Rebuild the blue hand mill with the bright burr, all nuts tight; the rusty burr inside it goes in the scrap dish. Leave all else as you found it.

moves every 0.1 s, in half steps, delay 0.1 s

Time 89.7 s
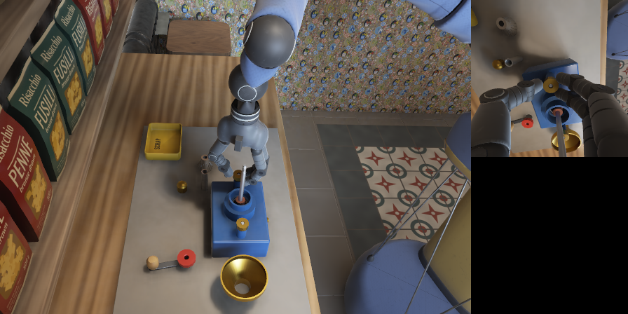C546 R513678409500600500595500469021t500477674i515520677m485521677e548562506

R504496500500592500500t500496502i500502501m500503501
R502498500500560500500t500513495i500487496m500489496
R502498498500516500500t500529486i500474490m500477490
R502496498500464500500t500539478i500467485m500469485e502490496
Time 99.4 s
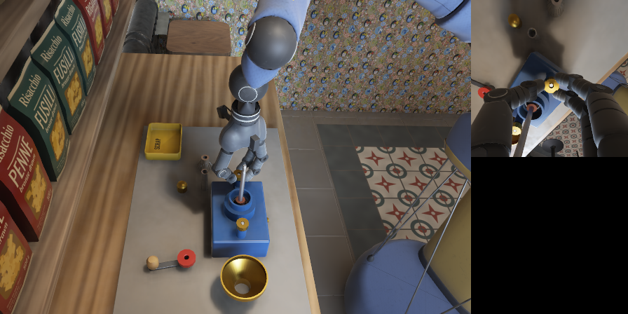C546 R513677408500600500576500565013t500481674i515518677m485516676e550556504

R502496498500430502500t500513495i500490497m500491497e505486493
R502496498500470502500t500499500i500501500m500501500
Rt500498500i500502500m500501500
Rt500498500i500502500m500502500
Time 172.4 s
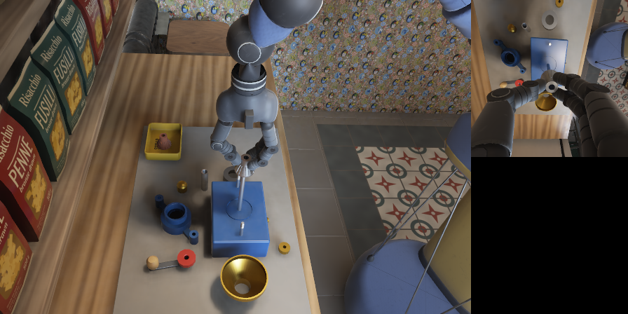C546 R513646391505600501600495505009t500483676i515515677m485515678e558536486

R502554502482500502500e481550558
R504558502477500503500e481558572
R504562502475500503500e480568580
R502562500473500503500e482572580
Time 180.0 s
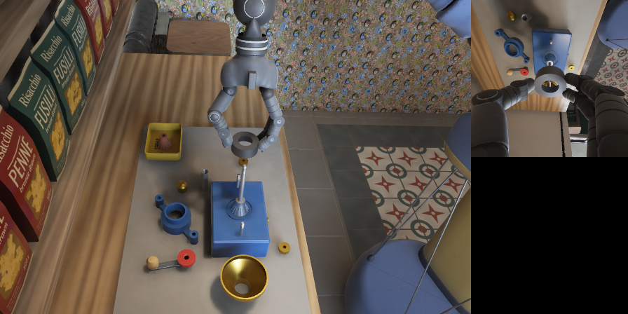C546 R514641399502595468600500505049t500464676i515535678m485535678e559553526

R505536472
R503560490
R502576498
R502580500e481544504
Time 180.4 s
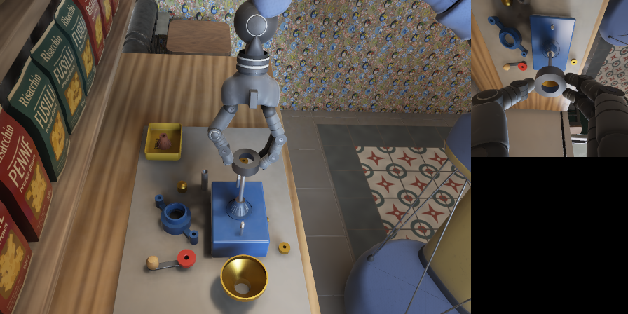C546 R514648392502595468600500505049t500464676i515535678m485535678e556555519

R504580499e482542502
R504578499e482544502
R502580500e482546500
R502578502e484546500
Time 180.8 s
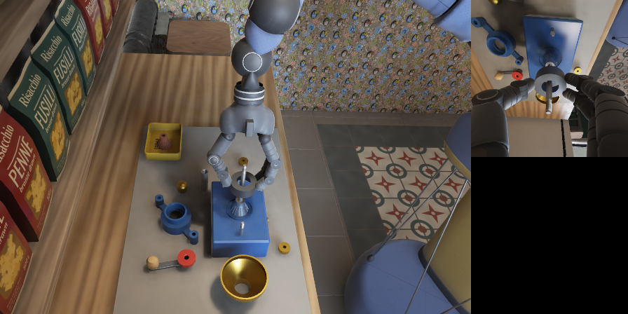C546 R514667391502595468600500506049t500464676i515535678m485535678e551565519

R504562500e486540498
R504544499e490528499
R504520499
R502504498
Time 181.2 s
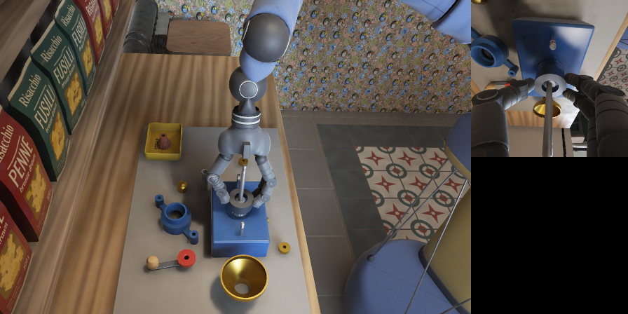C546 R514680392502595468600500506049t500464676i515535678m485535678e549570518

hold
hold
R502502500
R500510500502500500500
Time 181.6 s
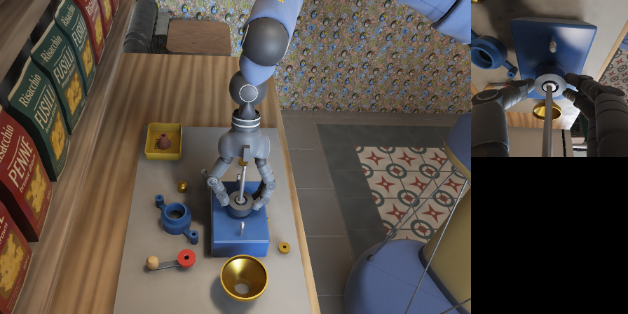C546 R514681392501595468600500506049t500464676i515535678m485535678e549571518

R500512500
R502510498
hold
hold
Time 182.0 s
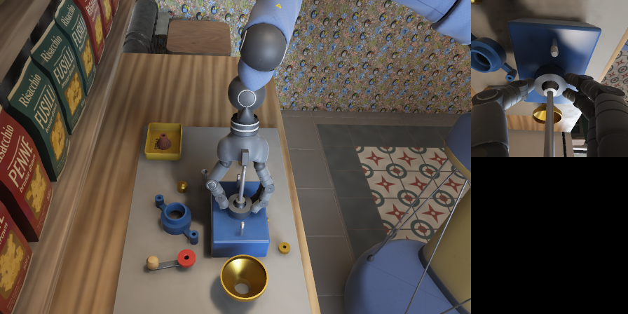C546 R514684392502595468600500506049t500463676i515535678m485535678e548572517

hold
R502498498t500515497i500488498m500488498
Rt500505499i500496499m500496499
Rt500499500i500501500m500501500
R504492500t500498500i500502500m500502500
R504472500t500497500i500503500m500503500
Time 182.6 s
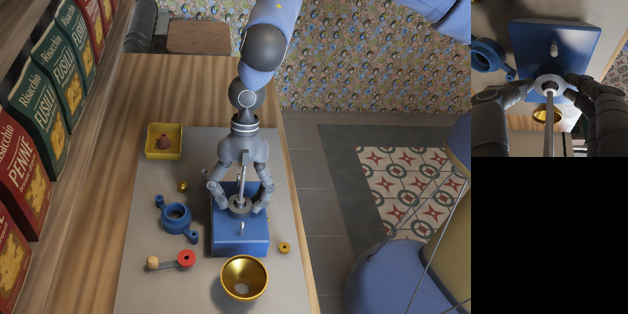C546 R514684392502595468600500506052t500462676i515537678m485537678e548572517

R502446498t500497500i500504500m500504500
R502422498t500489500i500512500m500512500e514462502
R502408498t500488500i500513500m500512500
R504402499
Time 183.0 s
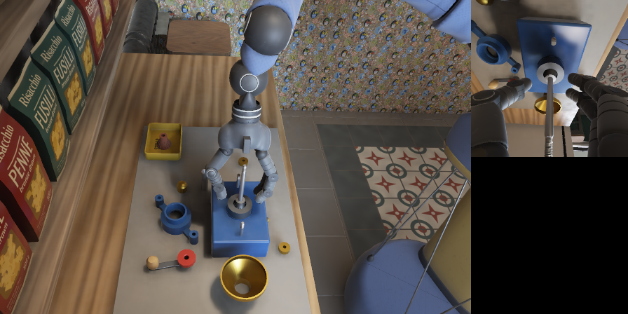C546 R514669392501595468600500506072t500452676i515547678m485547678e551564519

R500404498500496500500m500505500
R486400500500488500500t500498500e515456490
R466404500500480500500e513452479
R437428500500474500500e503464462
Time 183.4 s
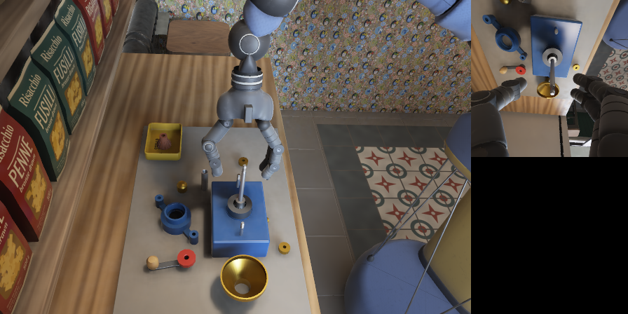C546 R510649392504595468599501513081t500447676i515551678m485551678e555555518

R411464499500472498500e491480444
R399508502498470498500
R403540502498468500500
R417570502498466502500
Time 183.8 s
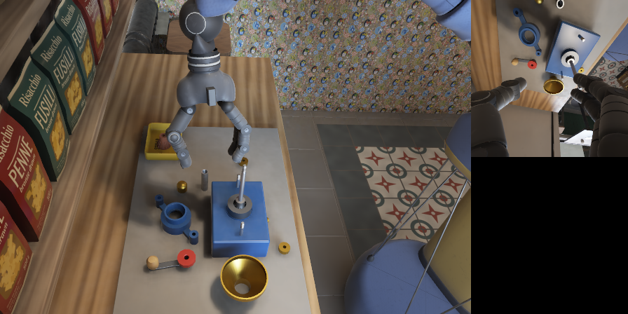C546 R494647392512594468595499532081t500447676i515551678m485551678e553552508

R432584500498466502500
R448598500498468502500
R460604499500468502500
R474608501500470502500e467568444
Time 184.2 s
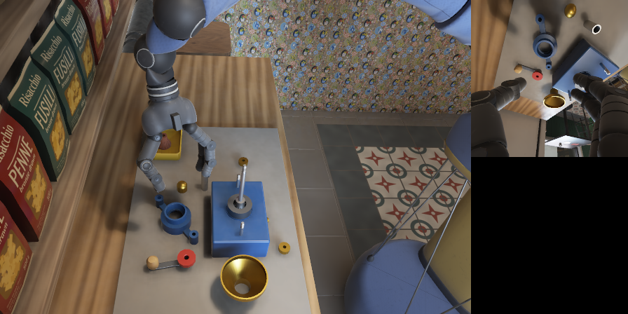C546 R480665393520593470584499554081t500447676i515551678m485551678e547560494

R484604500498474502500e469572454
R492584501498482502500
R498556498500488502500
R504524499
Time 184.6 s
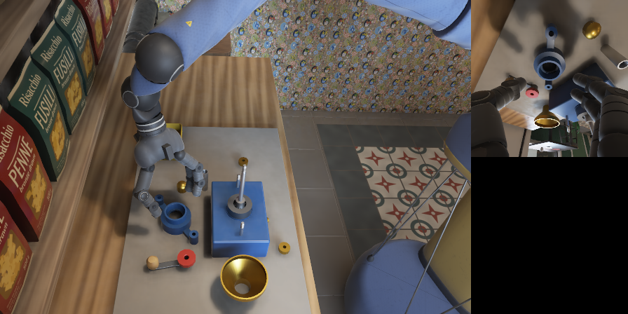C546 R476685393525593473574500568082t500447676i515551678m485551678e542571484

R504506499
hold
hold
R502514500
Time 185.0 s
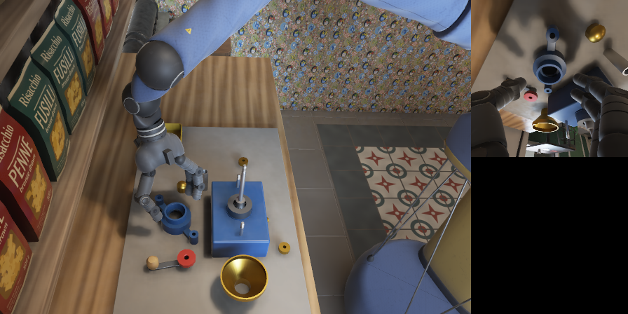C546 R476688393524593474573500569082t500447676i515551678m485551678e541573483

R502528498
R502540498
R502538498
R502534498
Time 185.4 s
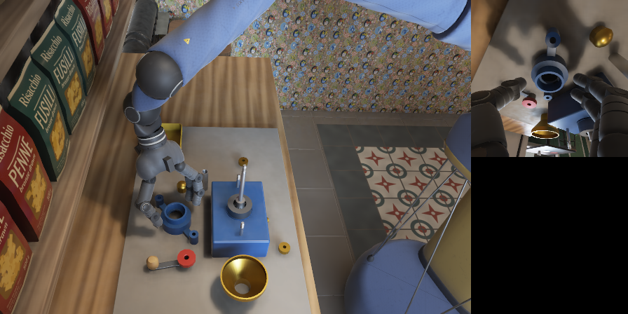C546 R476695393525593474573500569082t500447676i515551678m485551678e540578483

R504528499t500504500i500496500m500496500
R504518500t500512500i500488500m500488500
R502510500t500506500i500495500m500496500
R502504500t500499500i500498500m500498500
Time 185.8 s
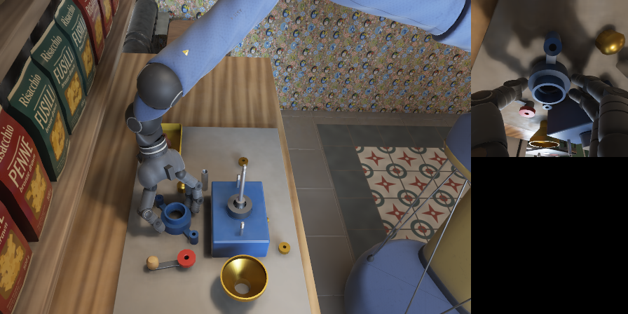C546 R476700393524593474573500569069t500453677i515545678m485545678e539581483

Rt500504500i500497500m500497500
Rt500514498i500489499m500489499
Rt500523495i500483497m500483497
Rt500525494i500481496m500481496
R502496498t500525494i500480496m500480496
hold
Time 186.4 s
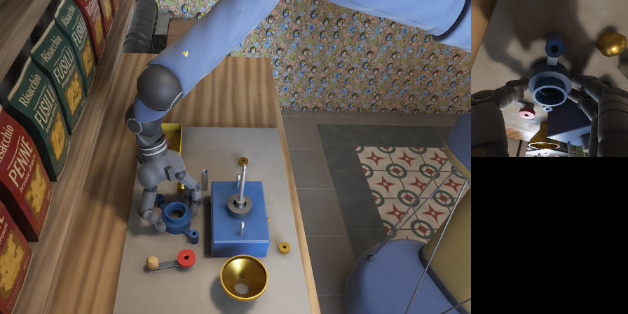C546 R476701393524593474573500569065t500455676i515543678m485543678e539581483

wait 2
R504494500
hold
R502494498
hold
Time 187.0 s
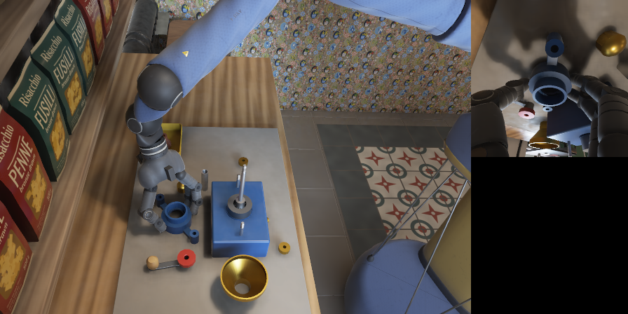C546 R476701393524593474573500569065t500455676i515543678m485543678e539581483

hold
R504472500500504500500
R504444500500508500500
R508412501500514500500
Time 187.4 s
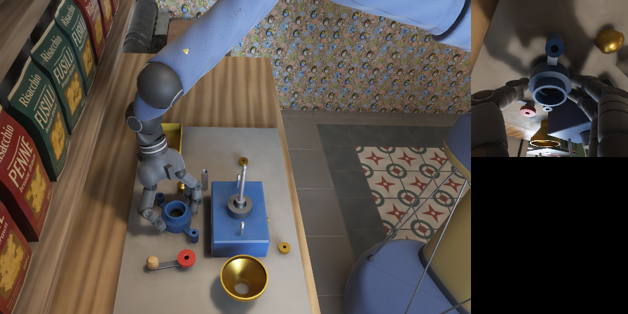C546 R476698393524593473574500567065t500455676i515543678m485543678e539580483

R514394500500518500500
R522388499500524500500
R528390499500526500500
R536394498500528500500e522458549
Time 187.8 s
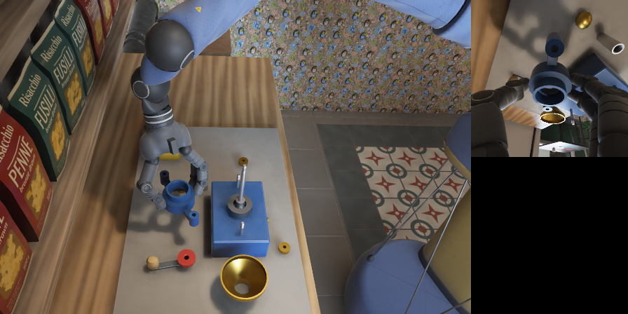C546 R479677393519593470583501555065t500455676i515543678m485543678e542571492

R542394499500528498500
R551398498500530498500
R559402497500530498500
R567408498500528500500
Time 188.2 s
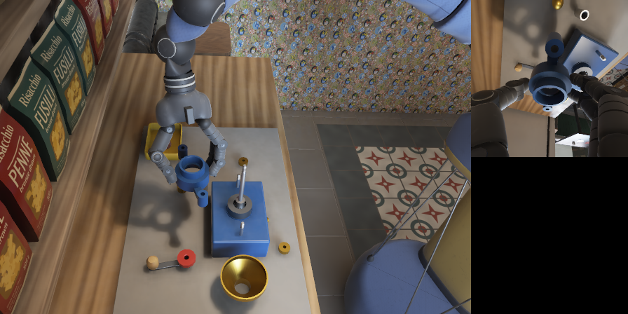C546 R487656393512593467593501536065t500455676i515543678m485543678e548563504

R575414497500528500500
R583424496500526498500e526478548
R589440497500524498500e525482543
R583470498500520498500e516496536
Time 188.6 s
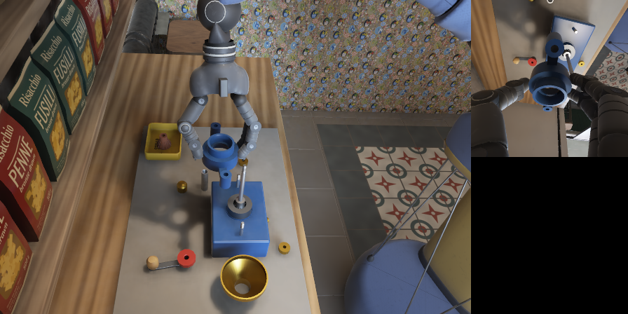C546 R503640392505593465599501517065t500455676i515543678m485543678e554557516

R567504498500514498500e507512529
R539542497500508498500e494528517
R516568498500504498500e487540510
R504578499e483544506
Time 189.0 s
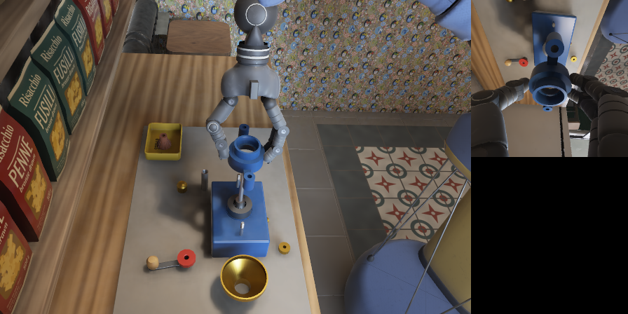C546 R514646392502594465600501507065t500455676i515543678m485543678e555560523

R504582499e483546506
R504580499e484544502
R502578500e485544504
R502562500e489538507
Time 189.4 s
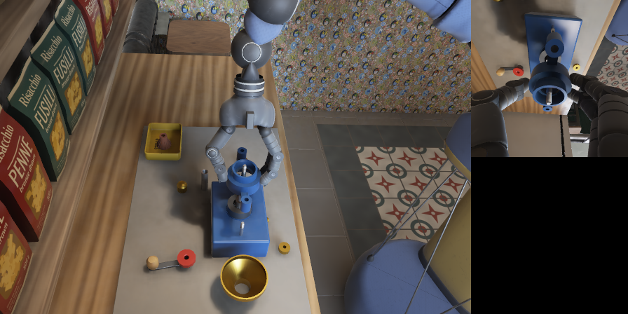C546 R514661392502594465600500507065t500455676i515543678m485543678e552566523

R502544498e492528503
R504522499e496516503
hold
hold
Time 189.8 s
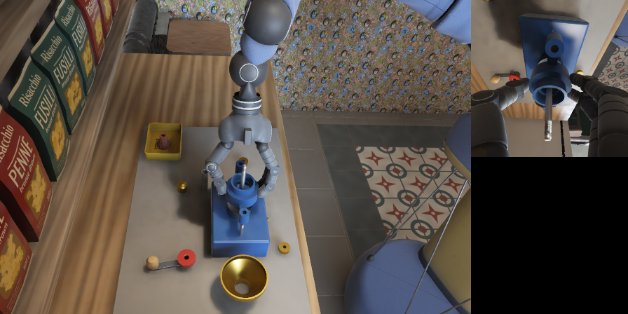C546 R514670392502594465600500507065t500455676i515543678m485543678e551572523

R502496500
R502500500
R500504498
R502506498
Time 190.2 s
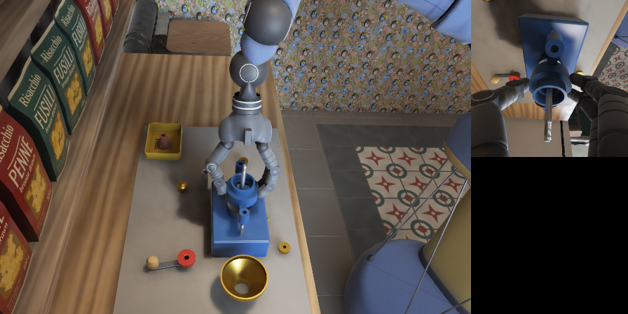C546 R514671392502594465600500507065t500455676i515543678m485543678e550572523

R502506498
R504506500
R502506500
hold
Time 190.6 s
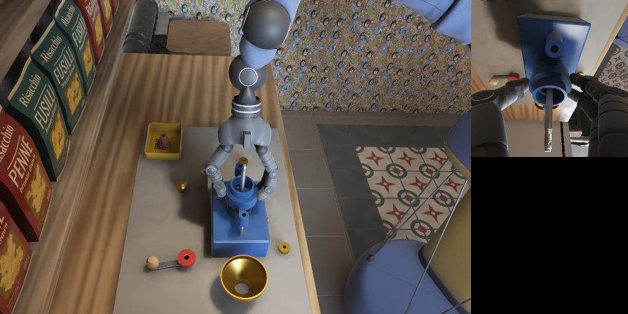C546 R514673392502594465600500507065t500455676i515543678m485543678e550573523

hold
hold
hold
R504512499
R504528499
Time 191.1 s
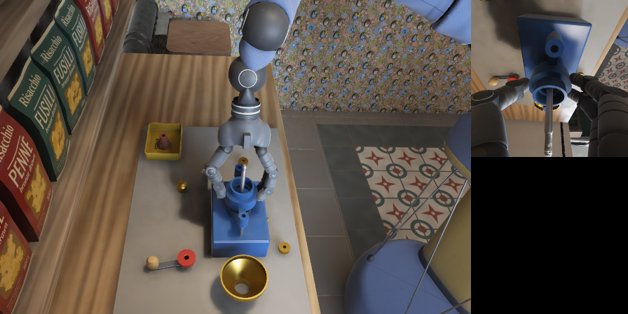C546 R514673392502594465600500507065t500455676i515543678m485543678e550573523

R502538500
R502536500
R502528500e495514495
R502518500
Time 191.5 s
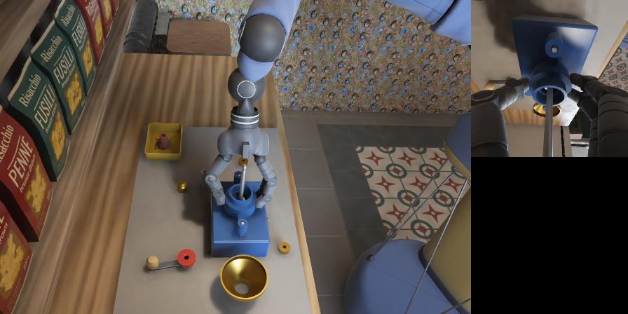C546 R514681392502594465600500507065t500455676i515543678m485543678e548577522

hold
R504500500
hold
hold
Rt500519497i500485498m500485498
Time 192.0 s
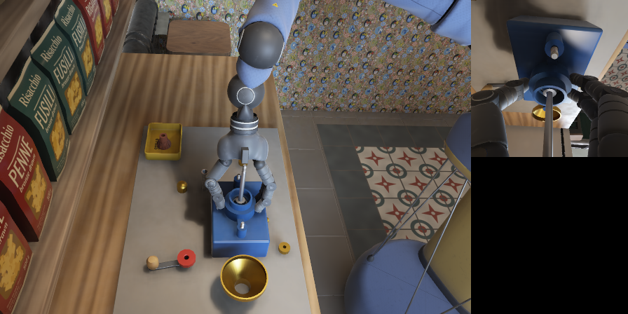C546 R514683392502594465600500507067t500454676i515544678m485543678e548578522

Rt500506499i500495499m500495499
Rt500499500i500501500m500501500
R502492500t500498500i500502500m500502500
R502470498t500497500i500503500m500503500
R502446498t500497500i500504500m500504500
R504428499502496500500t500494500i500506500m500507500
R507426495504488500500t500505500i500496500m500496500e508458487
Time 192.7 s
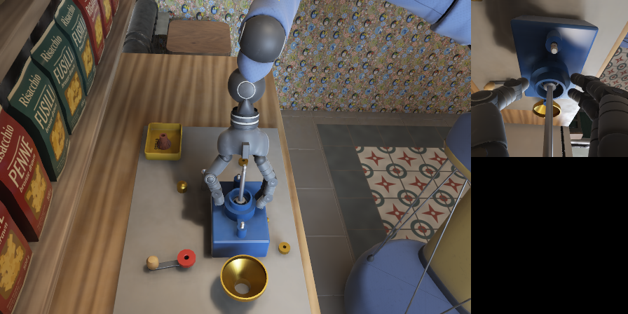C546 R514676392502594465600500507074t500451676i515547678m485547678e550574523

R518436488508478501500t500512500i500488500m500488500
R529452479512470501500m500488500
R540470471514462504500t500512500i500488500m500488500
R547484465514458504500t500512500i500488500m500488500
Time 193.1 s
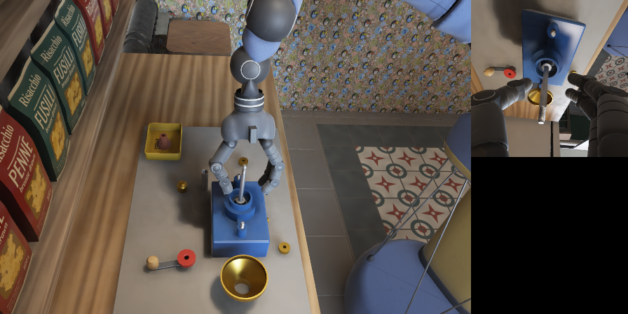C546 R517666390506595470598500521058t500459677i515539678m485539678e550566517

R553496466515456506500t500512500i500488500m500488500
R553506466515456506500t500505499i500496499m500496499e494464421
R553514466515456508500t500502500i500498500m500498500e496466421
R550520468513454510500t500505499i500497499m500496499e497472423
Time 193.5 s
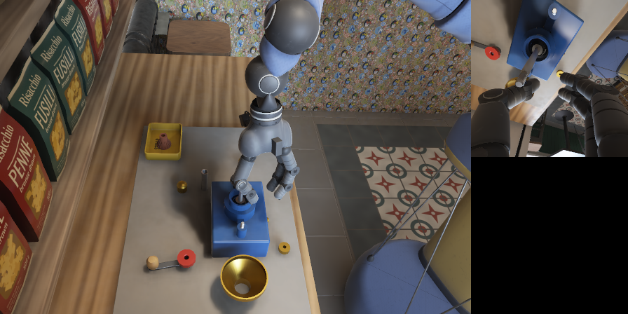C546 R528665383510598484585500553033t500472676i515527677m485527678e549556498

R548526470513454510500t500514496i500490498m500490498
R546530473511456509500t500501500i500499500m500499500
R541536475509458511500t500507498i500494499m500494499
R535542478509462511500t500493503i500503502m500504502
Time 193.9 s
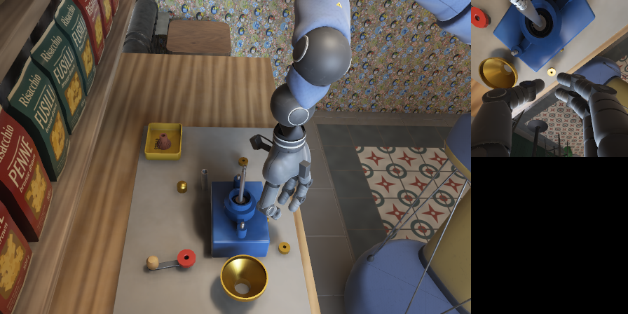C546 R536670378507600494566500575019t500480674i515522676m485521677e549553486

R526548483507466511500t500495502m500503501
R517556490505472509500
R509568495501484504500e485530472
R504578499i500501500
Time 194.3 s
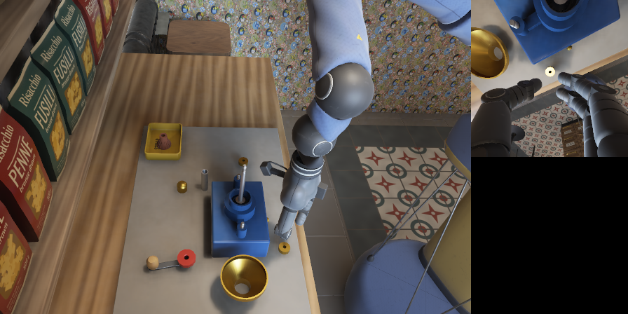C546 R542683375500600500543500590027t500474677i515524678m485525678e547555474

R504570499
R502552500
R502524498500500502500
hold
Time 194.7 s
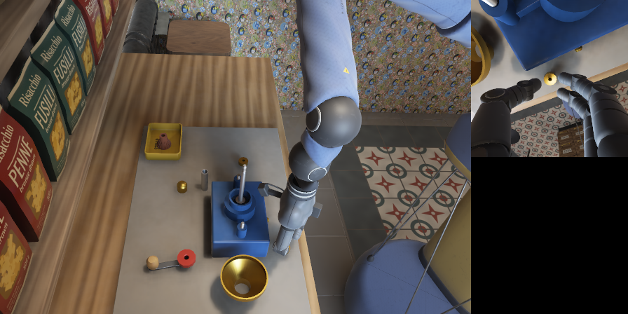C546 R542696375501600500543500590028t500474677i515525678m485525678e544561472

R504496499
hold
hold
hold
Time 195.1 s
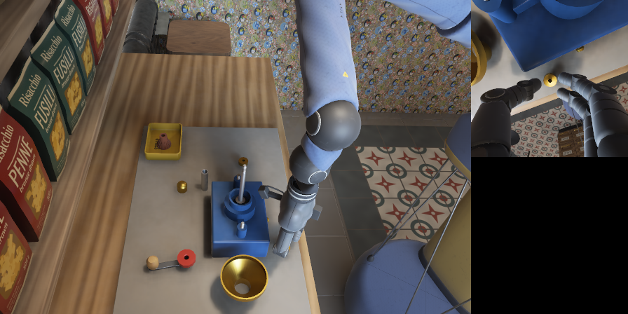C546 R542697375500600500543500590028t500474677i515525678m485525678e544562472

R502500500
hold
hold
R500498498
hold
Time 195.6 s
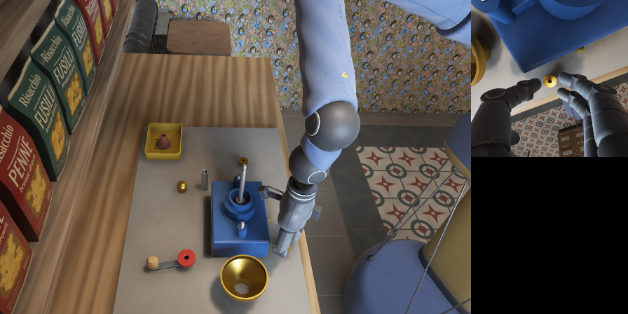C546 R542697375500600500543500590028t500474677i515525678m485525678e544562472

hold
R502506498
R502516498
R502520498
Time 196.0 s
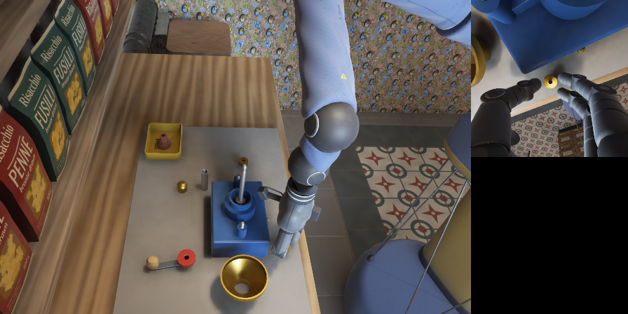C546 R542699375500600500543500590028t500474677i515525678m485525678e544563471

R502516498t500504500i500495500m500496500
R502512500t500505500
R502508500t500505500i500495500m500495500
R502504498t500502500i500495500m500495500
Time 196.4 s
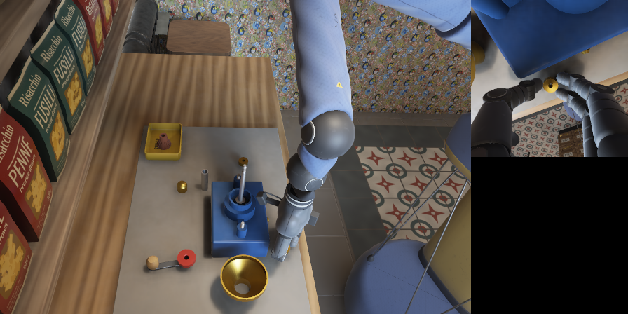C546 R541702375500600500543500590020t500478677i515520678m485521678e543566471

R502500498t500503499i500498499m500499499
Rt500508497i500495498m500495498
Rt500514494i500491496m500491496
Rt500510496i500494498m500492498
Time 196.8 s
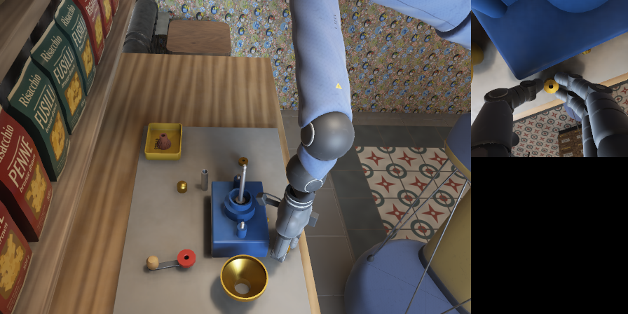C546 R541702375500600500543500590017t500480676i515518678m485521678e543566471

Rt500509497i500494498m500491498
R502494498
R502472498m500491497
R502446500e513466510
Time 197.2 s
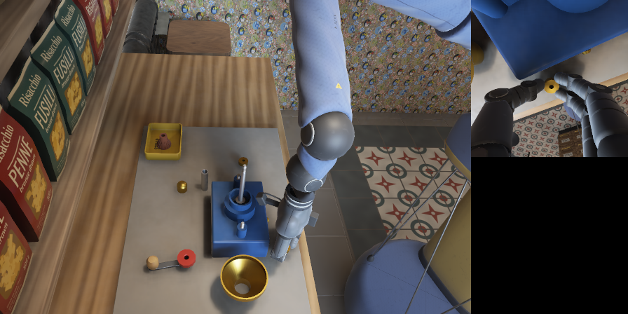C546 R541702375500600500543500590016t500480676i515518677m485521678e543566471

R504422500
R502412500t500510497i500493498
R490412497500506500500t500512495i500492497m500490496
R474420497500514498500t500513495i500491497m500488496
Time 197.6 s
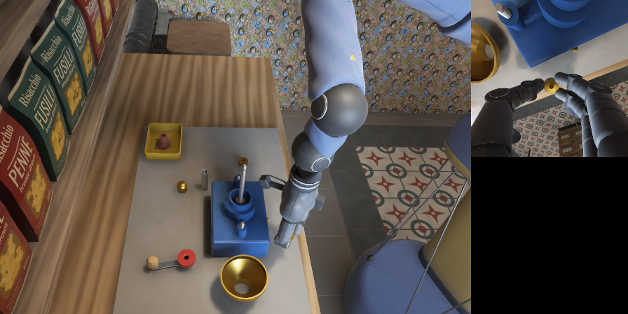C546 R541686375499600499543501590016t500480676i515517677m485520678e546557474

R444432495502524498500t500514495e510478501
R418442494502530500500e507484493
R404456492500532500500e502494486
R408472495500530500500e498504484
